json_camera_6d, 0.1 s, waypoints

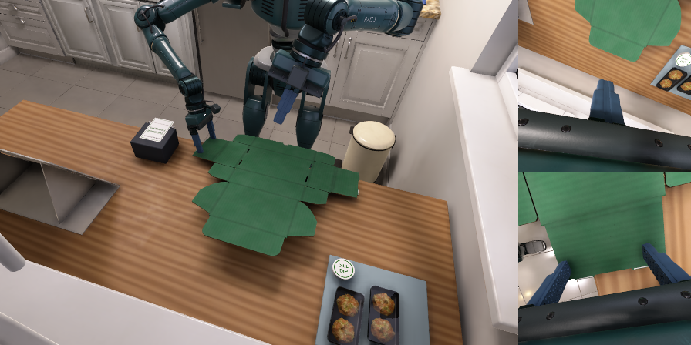R -191 -110 1154, 17 85 50, -29 53 -80, 101. L 44 -117 664, -36 80 48, 91 41 1, 0. Base. Camera 1621, 3 -66 -75
{"right": {"position": [-0.191, -0.110, 1.154], "rotation": [0.942, 0.007, -0.336, -0.289, 0.531, -0.797], "gripper": 0.101}, "left": {"position": [0.044, -0.117, 0.664], "rotation": [0.185, -0.446, 0.876, 0.914, 0.406, 0.014], "gripper": 0.000}, "base": [0.000, 0.000, 0.000]}

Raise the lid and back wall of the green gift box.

{"right": {"position": [-0.189, -0.109, 1.158], "rotation": [0.958, -0.038, -0.283, -0.256, 0.326, -0.910], "gripper": 0.100}, "left": {"position": [0.043, -0.115, 0.664], "rotation": [0.183, -0.441, 0.879, 0.914, 0.405, 0.013], "gripper": 0.001}, "base": [0.000, 0.000, 0.001]}
